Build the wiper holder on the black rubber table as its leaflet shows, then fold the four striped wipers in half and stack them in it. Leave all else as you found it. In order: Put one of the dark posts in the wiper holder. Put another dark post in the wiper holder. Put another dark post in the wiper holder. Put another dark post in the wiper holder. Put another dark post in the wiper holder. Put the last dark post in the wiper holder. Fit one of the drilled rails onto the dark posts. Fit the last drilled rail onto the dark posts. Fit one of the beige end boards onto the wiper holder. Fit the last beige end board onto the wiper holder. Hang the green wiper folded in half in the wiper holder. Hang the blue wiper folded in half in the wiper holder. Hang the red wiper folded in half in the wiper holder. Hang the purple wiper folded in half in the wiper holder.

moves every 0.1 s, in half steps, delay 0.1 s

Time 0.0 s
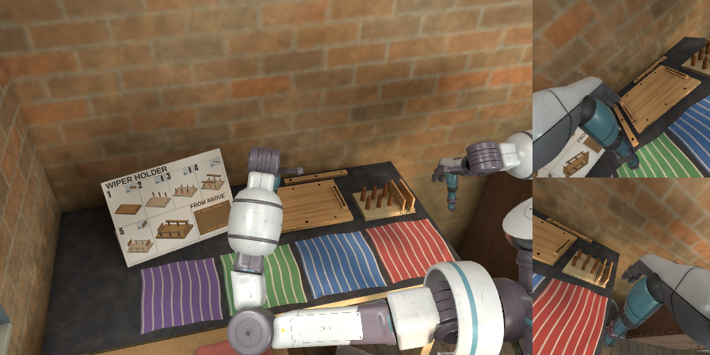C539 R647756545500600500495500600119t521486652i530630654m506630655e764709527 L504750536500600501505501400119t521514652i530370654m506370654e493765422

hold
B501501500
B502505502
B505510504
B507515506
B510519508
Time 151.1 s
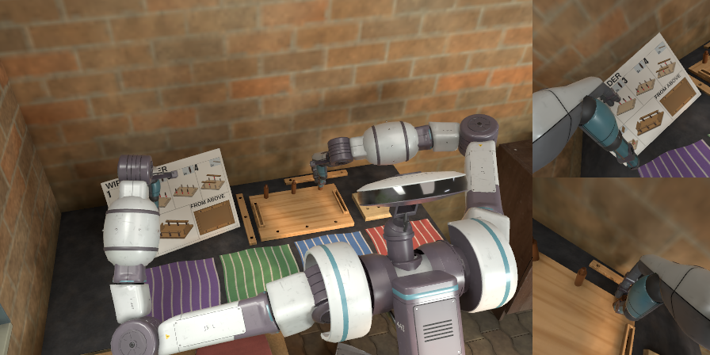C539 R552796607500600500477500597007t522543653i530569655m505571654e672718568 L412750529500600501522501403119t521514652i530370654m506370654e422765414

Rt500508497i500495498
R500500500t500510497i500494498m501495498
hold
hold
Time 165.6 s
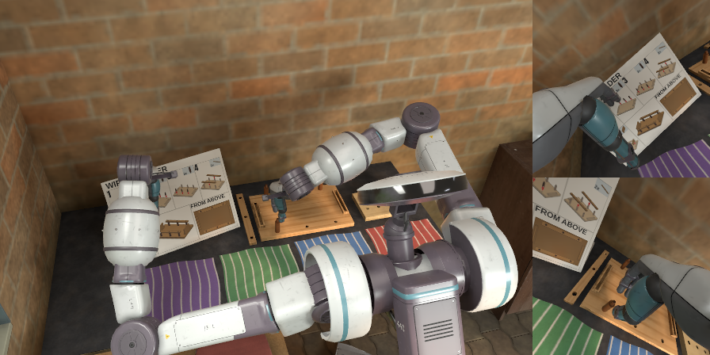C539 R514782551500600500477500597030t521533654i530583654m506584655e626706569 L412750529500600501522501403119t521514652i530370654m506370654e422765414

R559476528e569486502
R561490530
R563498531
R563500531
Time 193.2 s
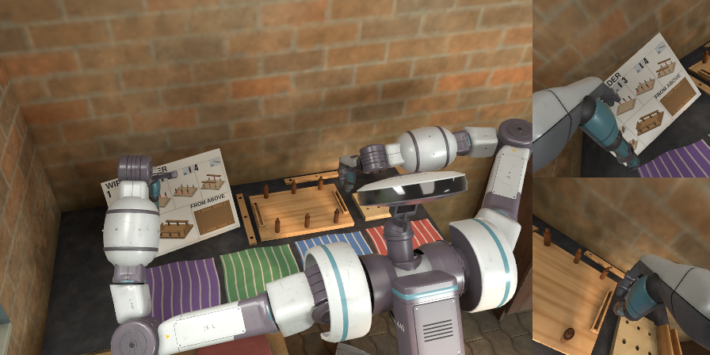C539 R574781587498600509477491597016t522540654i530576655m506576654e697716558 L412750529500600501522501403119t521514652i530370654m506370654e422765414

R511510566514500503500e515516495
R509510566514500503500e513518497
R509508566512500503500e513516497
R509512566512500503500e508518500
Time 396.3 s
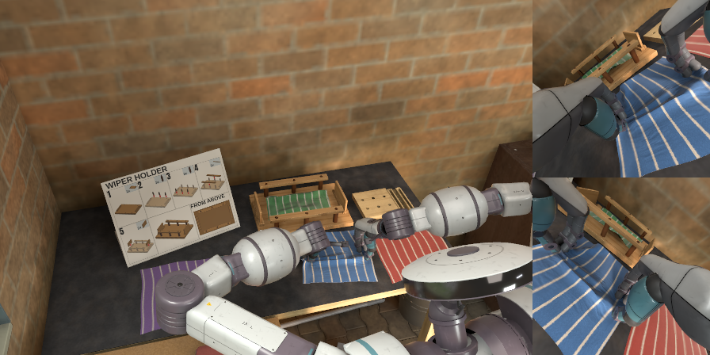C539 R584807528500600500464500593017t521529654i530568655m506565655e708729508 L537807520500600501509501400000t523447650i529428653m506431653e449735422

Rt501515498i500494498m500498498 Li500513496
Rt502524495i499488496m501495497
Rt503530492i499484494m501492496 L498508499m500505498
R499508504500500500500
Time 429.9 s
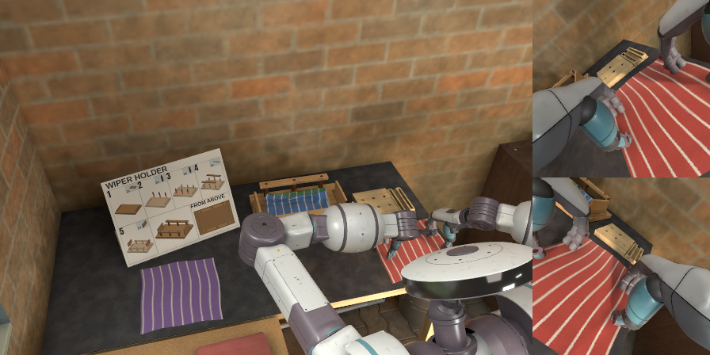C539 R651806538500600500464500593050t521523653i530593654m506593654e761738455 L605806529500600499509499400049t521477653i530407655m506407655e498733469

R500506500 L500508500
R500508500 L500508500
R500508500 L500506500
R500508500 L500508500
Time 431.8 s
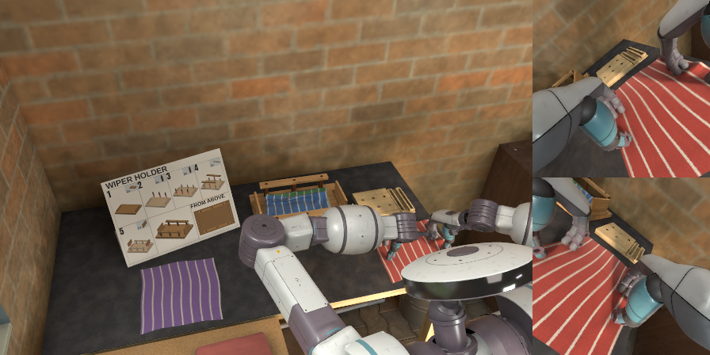C539 R651807538500600500464499593040t521526654i530587655m506587655e760738455 L605807529500600500509500400044t521475653i530408655m506413654e498734469

Rt500507499i500497499m500494499 Lm500505500
R503508499t500507499m500495500 Lt500495500m500505500
Rt500507499m500496500 Lt501495500m500505500
R501508503t500506500m500496501 Lt501494500m500505500
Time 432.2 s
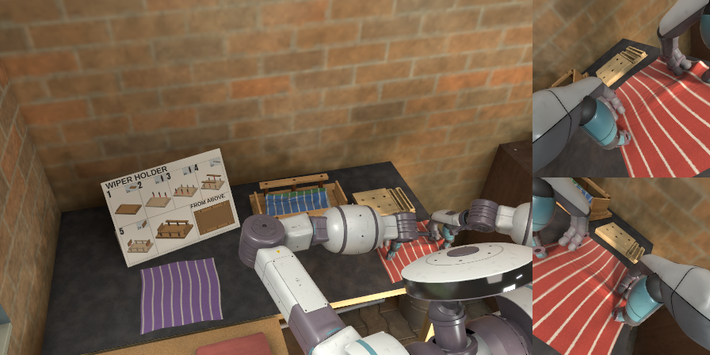C539 R651807538500600500464500593031t521530654i530584655m506580654e761738455 L605807528500600499509499400037t521472653i530410654m506418655e498734470

Rt500506500m500495500 Lt501499500m500505500
Rt500507500m500495500 L499508502502500501500m500505499
Rt500508499m500494499 Lm500505499
Rt500509499m500494500 Lm500505500
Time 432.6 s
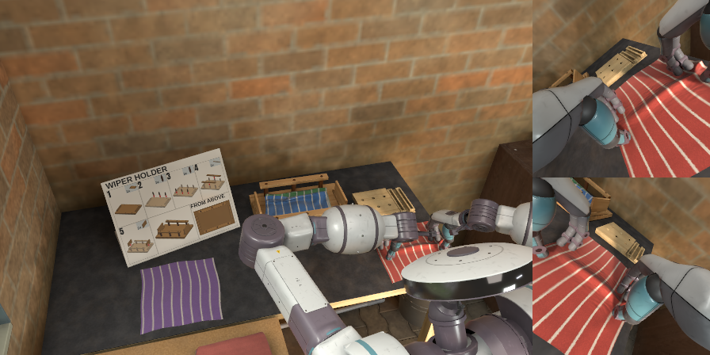C539 R651807537500600500464500593027t521532654i530584655m506575655e761738455 L605807528500600499509499400034t521472654i530410654m506424655e498734470

Rt500510499m500495500 Lm500504500
Rm500495500 Lm500504500
Rt500510499m500494500 Lm500505500
Rt500511499m500494500
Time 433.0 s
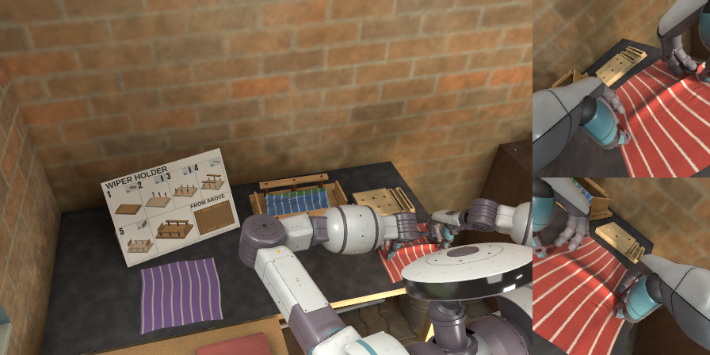C539 R651807537500600500464500593021t521534655i530583655m506569655e760738455 L605807528500600499509499400032t521472654i530410654m506429654e498734470

R500508504m500494500 Lm500504500
Rt500512498m500495499 Lm500505500
Rt501511498 Lm500505500
Rt501511498 Lm500505500
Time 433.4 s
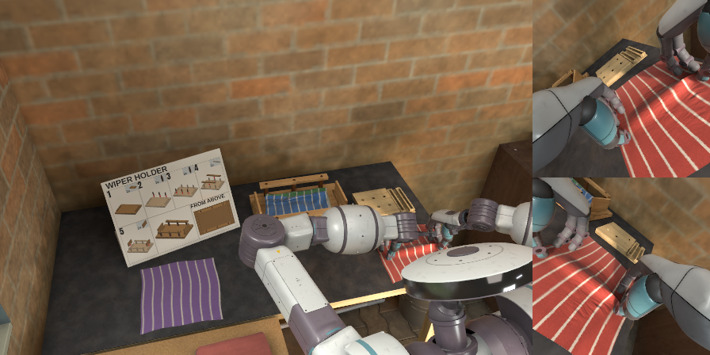C539 R651807538500600500464500593014t521539655i530583655m506563655e760738455 L605807528500600499509499400029t521472654i530410654m506434654e498734470

Lt501492499i500503500m500501499
Rt500508499m500499500 Lt502483497i500509499m500502498
Rt500508499 Lt502474493i500514497m500505496
Lt503473493i500514497m500506497
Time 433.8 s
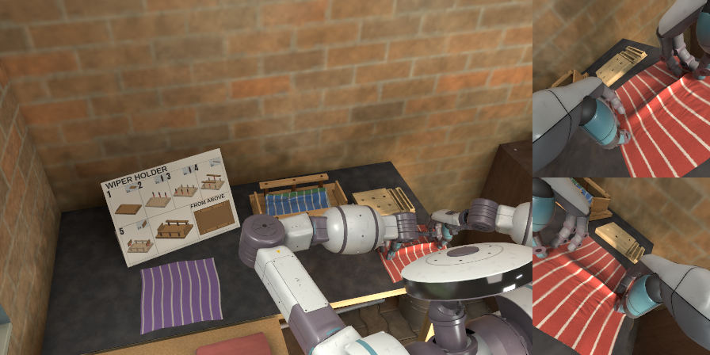C539 R651807538500600500464500593008t521544654i530583655m506561655e760738455 L605807528500600499509499400023t521469653i530413654m506438654e498734470

Rt500509499 L499508504i499511497m501506498
Rt500511498 Lm501504499
Rt501514496i500494499m501496498 L499506502t499492498i500505499m500504500
Rt502522492i500489497m501494497 Li500504499
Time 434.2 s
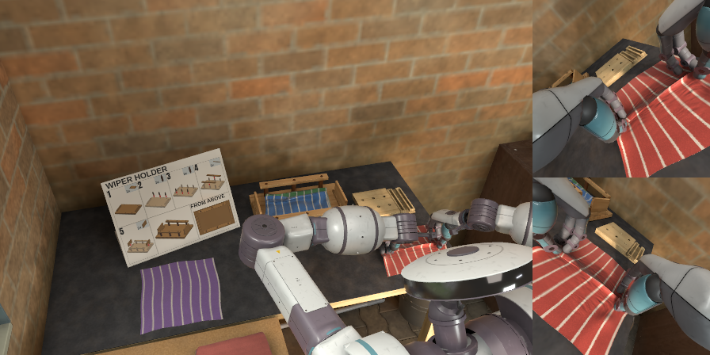C539 R651807538500600500464500593006t521546655i530583655m505562655e761738455 L605808529500600500509500400000t524445647i529426651m507444651e498734470

R499502502500500500500t503529488i500484496m501491495 L499502502t499495499i500505500
Lt499494498i500505499
Ri500492498 Li500505499
Rt500521491 Lt500494498
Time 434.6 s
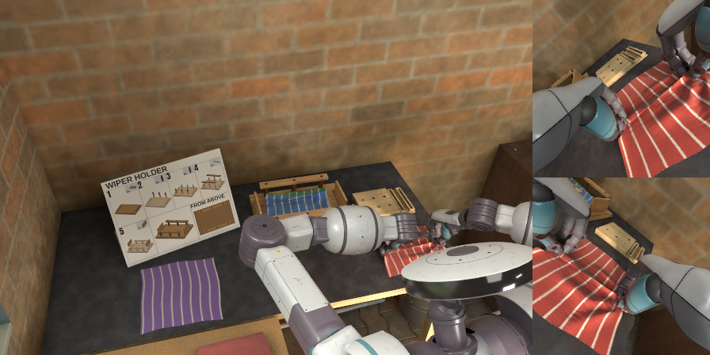C539 R651807538500600500464500593000t524554653i530575653m506561655e760738455 L605808529500600500509500400000t524443648i530429652m506446651e498734470

hold
Li500505498
hold
L500498500t500494498i500506498
L500490500
L500482500
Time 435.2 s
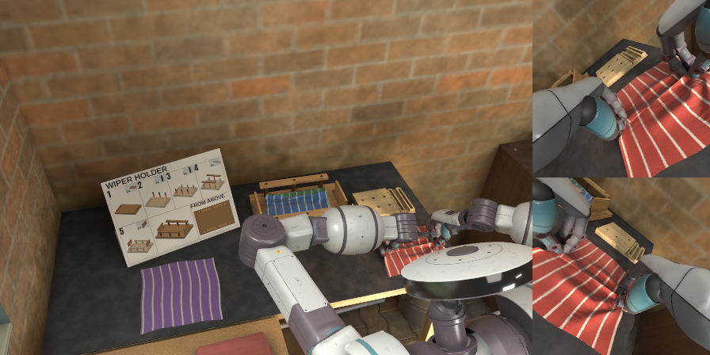C539 R651807538500600500464500593000t524555652i530575653m506561655e760738455 L605807529500600500509500400000t524442648i530428652m506446651e498734470

L500480500
L500484500
L500490500
hold
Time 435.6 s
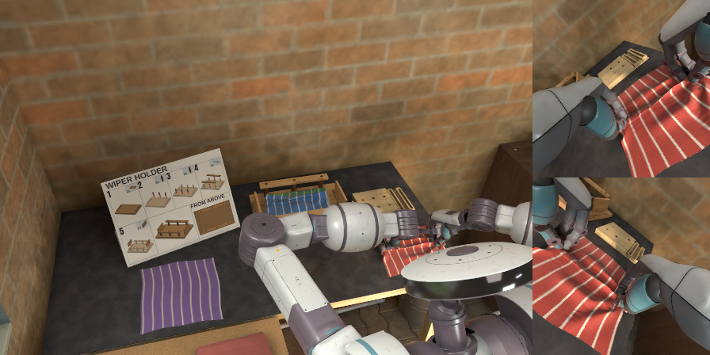C539 R651807538500600500464500593000t524555652i530575653m506561654e760738455 L605804529500600500509500400000t524442648i530428652m506446652e497733469

Lt498512505i500494503m500494503
Lt498509505i500497503
Li500498502m500490502
R500500500 Lt498508502i500504500m500487501
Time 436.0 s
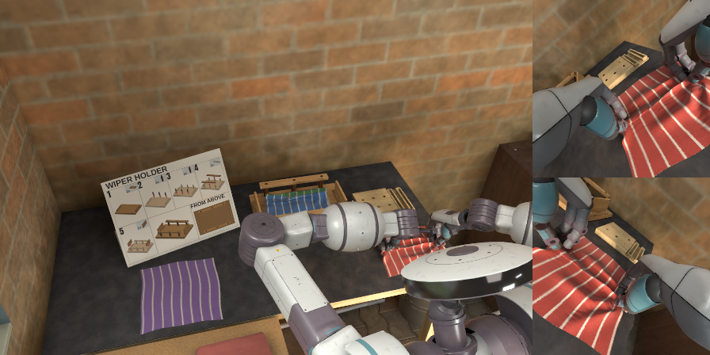C539 R651807538500600500464500593000t524555652i530575653m506561654e760738455 L605803529500600500509500400000t522450653i530425655m506440654e497732469

Lt499508501i500501500m500487501
Lt499510500i500496500m500486501
Lt500511500i500492500m500487500
Lt500510500i500491500m500489500
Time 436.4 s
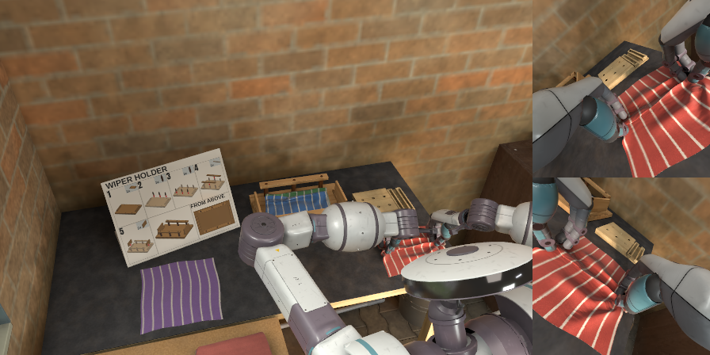C539 R651807538500600500464500593000t524555652i530575653m506561654e760738455 L605804529500600500509500400014t521459653i530424655m506426655e497732469

hold
hold
hold
hold
hold
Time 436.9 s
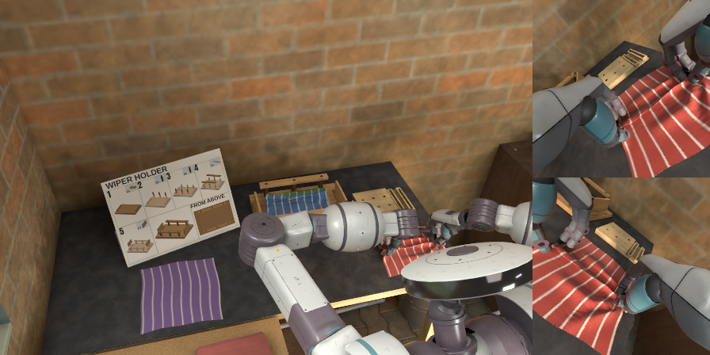C539 R651807538500600500464500593000t524555652i530575653m506561654e760738455 L605804529500600500509500400030t521467653i530417655m506417655e497732469

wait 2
L503500499
hold
L503502499
L502504501
L500506500
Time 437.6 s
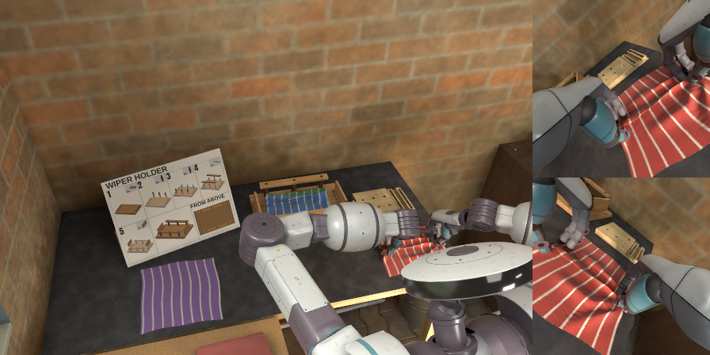C539 R651807538500600500464500593000t524555652i530575653m506561654e760738455 L605804529500600500509500400030t521467653i530417655m506417655e498732469

L500504500
hold
hold
L501502503
L500506504
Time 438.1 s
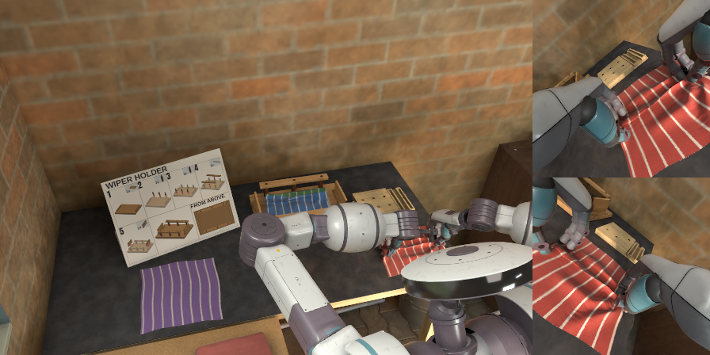C539 R651807538500600500464500593000t524555652i530575653m506561654e760738455 L606804529500600500509500400030t521467653i530417655m506417655e498733470

L500508504
L499510502
hold
hold
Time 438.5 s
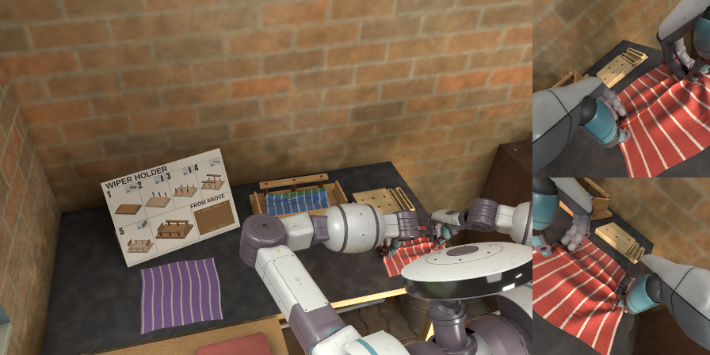C539 R651807538500600500464500593000t524555652i530575653m506561654e760738455 L606806529500600500509500400030t521467653i530417655m506417655e498734470

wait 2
L500502500
L500506500
L500508500
L500508500
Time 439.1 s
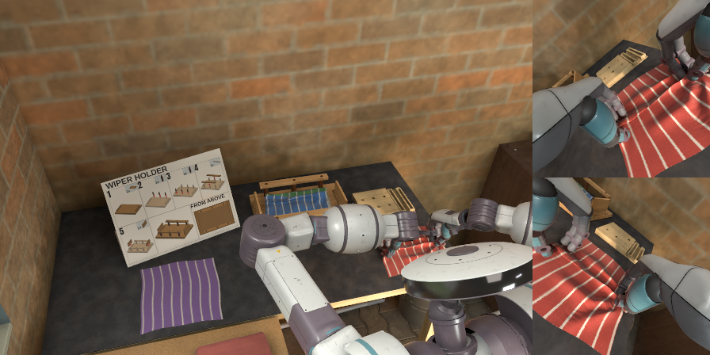C539 R651807538500600500464500593000t524555652i530575653m506561654e760738455 L606806529500600500509500400030t521467653i530417655m506417655e498735470

L500506500
L500508500
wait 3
L500506500t500495500i500504500m500504500
Lt500494500i500505500m500505500
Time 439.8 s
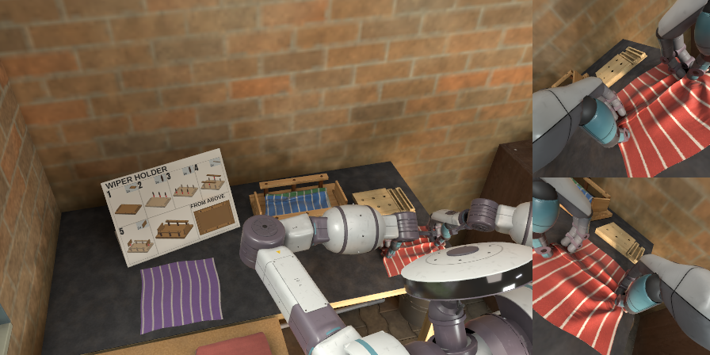C539 R651807538500600500464500593000t524555652i530575653m506561654e760738455 L606807529500600499509499400030t521467653i530417655m506417655e498735470

Li500505500m500506500
Lt501498500i500505500m500506500
Lt501499499i500505500m500506500
Li500505500m500506500
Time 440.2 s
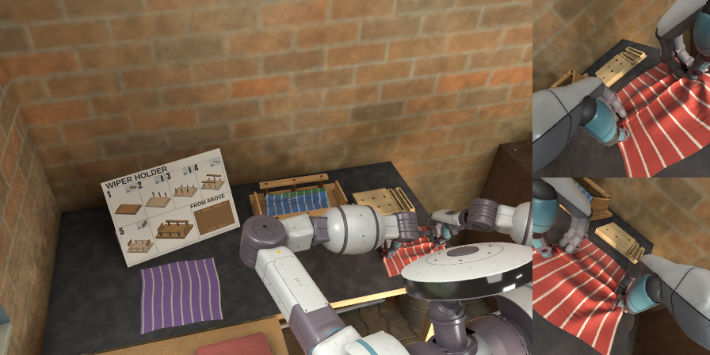C539 R651807538500600500464500593000t524555652i530576653m506561654e760738455 L606807529500600499509499400023t521465654i530422655m506423655e498735470

Li500506500m500506500
Li500506500m500506500
Li500507499m500506499
Li500502499m500506499
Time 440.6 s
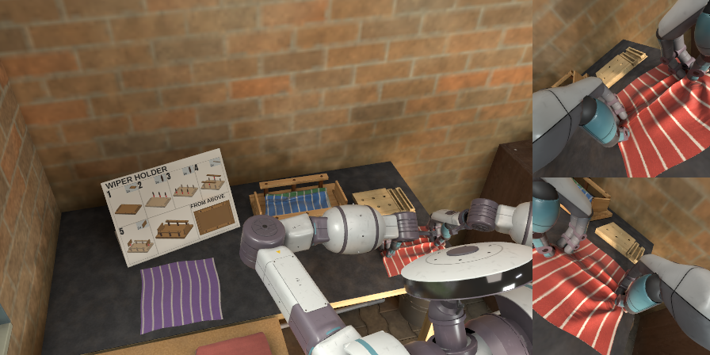C539 R651807538500600500464500593000t524555652i530576653m506561654e760738455 L606807530500600500509500400016t521465653i530427656m506431655e498735470

L501508498m500506500
Lm500505500
Lt500499500i500502499m500499500
Lt501492498i499507498m500501498
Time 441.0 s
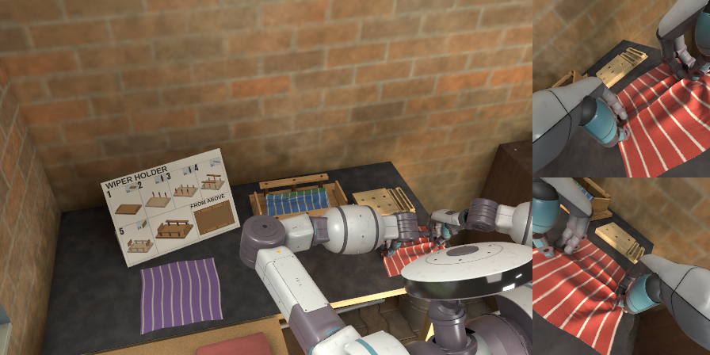C539 R651807538500600500464500593000t524555652i530576653m506561654e760738455 L606807530500600500509500400012t521465653i530427655m506436655e498735470

Lt501485497i499511497m500504498
L499508497t502481495i499514495m501506497
Li500510496
Li500509497m501505498
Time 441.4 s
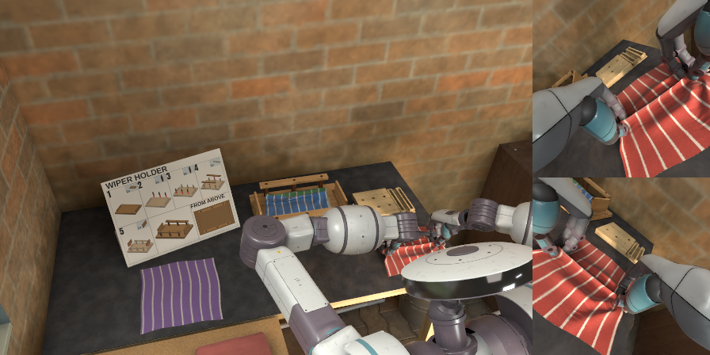C539 R651807538500600500464500593000t524555652i530576653m506561654e761738455 L606807529500600500509500400000t522456651i529434653m506437654e498735470

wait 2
L500508500t501488497i500509497m500506498
hold
Lm500507498
Lt501486496i499509497m500507497
L499508497i499510497
L499508497m500507497
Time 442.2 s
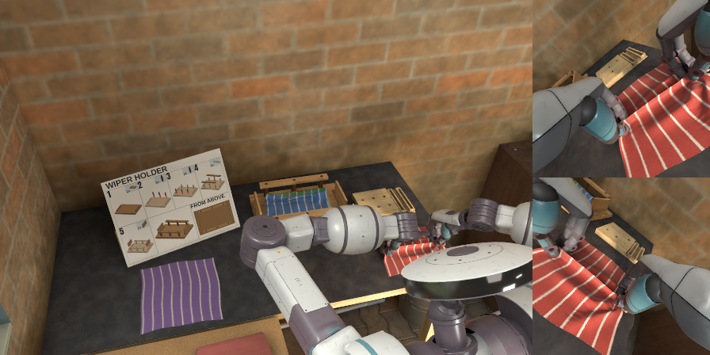C539 R651807538500600500464500593000t524555652i530576653m506561654e760738455 L606807530500600500509500400000t523456652i530435654m506438654e498735470

Li499510496m501507497
Lt501485495i499510496
L499506497
hold
hold
L500508500
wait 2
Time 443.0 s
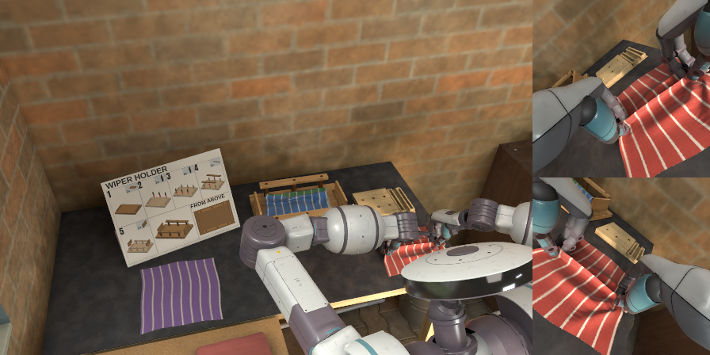C539 R651807538500600500464500593000t524555652i530576653m506561654e760738455 L606807529500600500509500400000t523456652i529436654m506439655e498735470

L499504497
R499500502 L499502497
R500496500 L501498498
R500492500 L500494500
R500488500 L500490500
R500484500 L500484500
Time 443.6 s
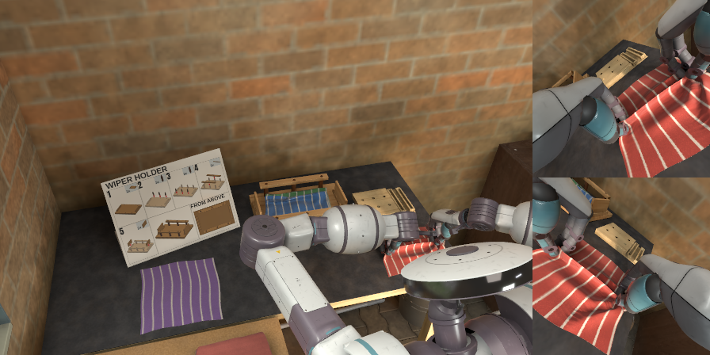C539 R651806538500600500464500593000t523558651i530576654m506557652e761738455 L606806529500600500509500400000t523456652i529436654m506439654e498735470

R500480500 L500480500
R501478498 L500478500
R501476498 L499478502
R501476498 L499476502e498482499
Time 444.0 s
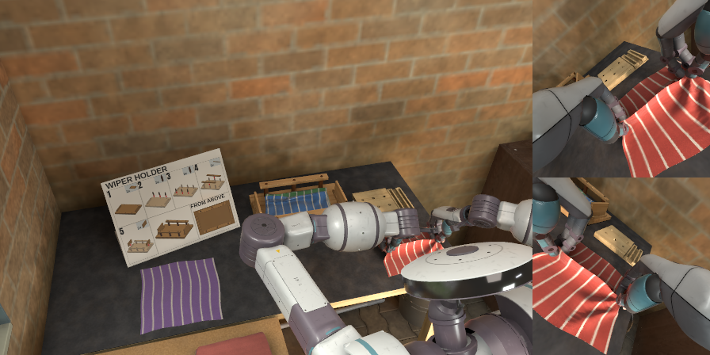C539 R651803538500600500464500593000t523559651i530577654m506556652e761738455 L606803529500600500509500400000t523456652i529436654m506440654e498733470

R500476500 L500476500e501478498
R500480500 L500478500
R500486500 L500484500
R501498498
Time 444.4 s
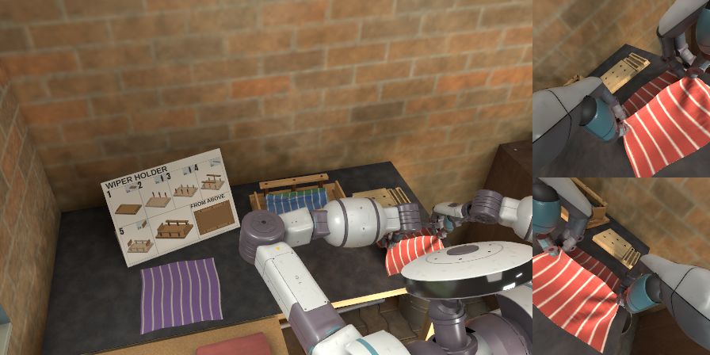C539 R651797538500600500464500593000t523559651i530577654m506556652e761737454 L606798530500600500509500400000t523456652i529436654m506440654e498730469

hold
hold
hold
hold
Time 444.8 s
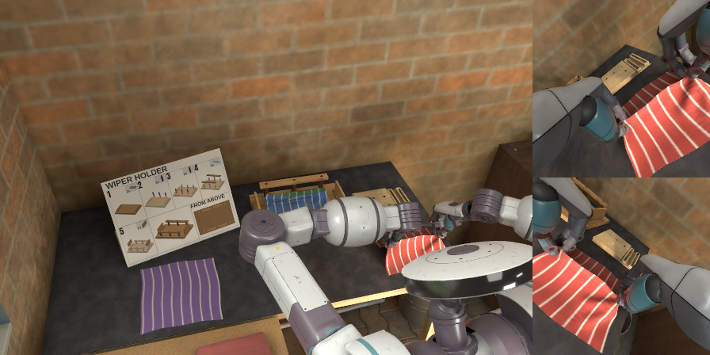C539 R651797537500600500464500593000t523559651i530577654m506556652e761737454 L606798529500600500509500400000t523456652i529436654m506440654e498730469

R500492500 L500490500
R500480500 L500480500
R498466499 L500464500
R499454497 L498454499
R494444498 L494444500e496464494
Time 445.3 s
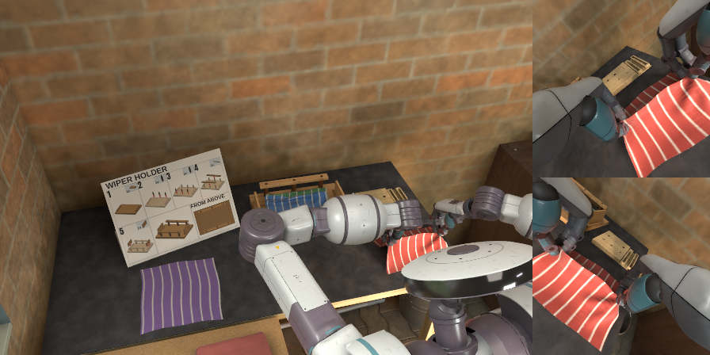C539 R651794537500600500464500593000t523559651i530577654m506556652e761736454 L606794529500600500509500400000t523456652i529436654m506440654e498728469

R490438498 L489438500
R482438497 L483436500
R474442496 L475440499
R463454497 L463452497e470476478
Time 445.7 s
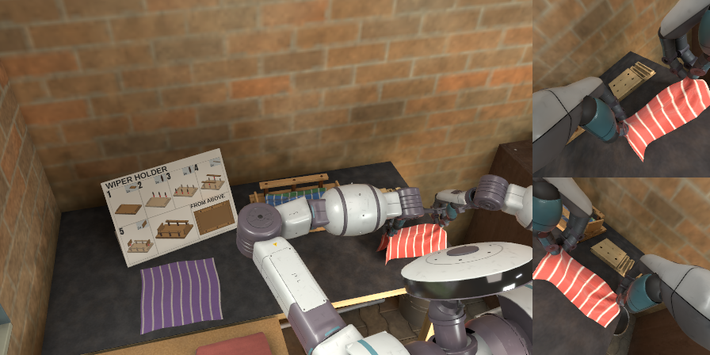C539 R649782537500600500464500593000t523559651i530577654m506556652e760735456 L604782529500600500509500400000t523456652i529436654m506440654e496721467

R452464497e474480546 L452466497e460480474
R443478498e468476552 L444478496e452488467
R435486497 L437486498e448494463
R434496494 L431496496e445500460
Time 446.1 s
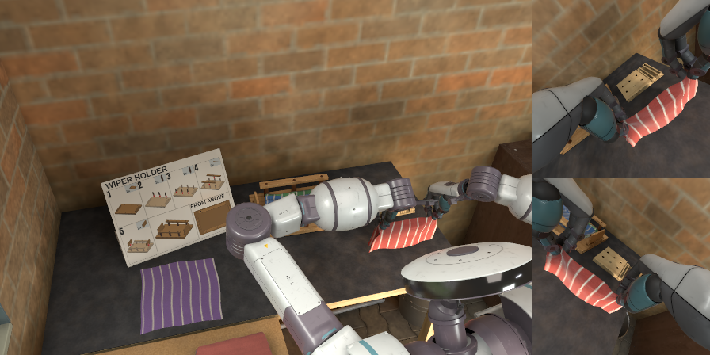C539 R640774536500600500464500593000t523559651i530577654m506556652e755732464 L595774529500600500509500400000t523456652i529436654m506440654e488717462

R431498496 L431498496
R431496496 L431496496
R431498496 L431496496
R431496496e449480556 L431498496e449502455
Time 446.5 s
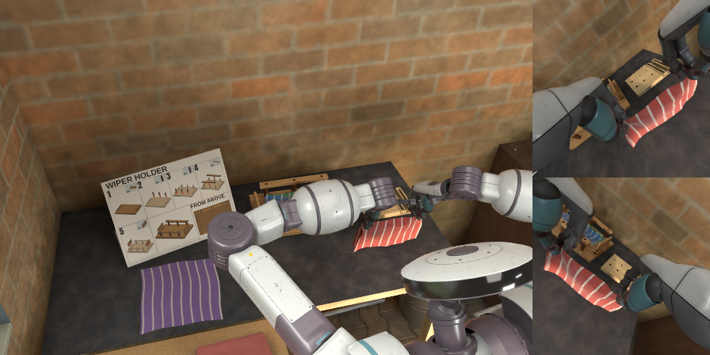C539 R626773535500600500464500593000t523559651i530577654m506556652e747728476 L581773528500600500509500400000t523456652i529436654m506440654e477718454

R430496497e443476555 L431498496
R432494498e444476552 L430496497
R433496496 L430496497
R431498496 L431496496
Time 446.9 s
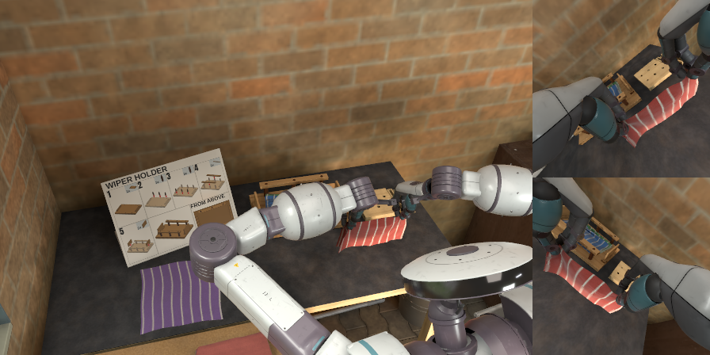C539 R612772534500600500464500593000t523559651i530577654m506556652e736724487 L567772527500600500509500400000t523456652i529436654m506440654e468718445

R431498496 L431496496
R431498496 L431496496e461506451
R430496497 L430498497e461502449
R430494499e433480541 L432496498e465502451
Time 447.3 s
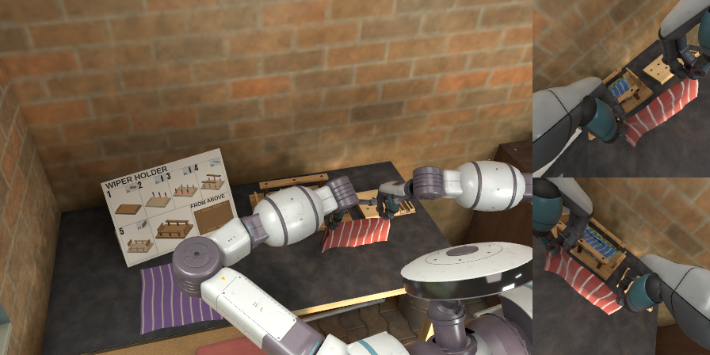C539 R598772533500600500464500593000t523559651i530577654m506556652e724721496 L553772526500600500509500400000t523456652i529436654m506440654e459721435

R432496500e434480539 L432498500e466508455
R433496507 L433496507e474508460
R434500511 L432500511e474510460
R434500516 L434498516e477506464
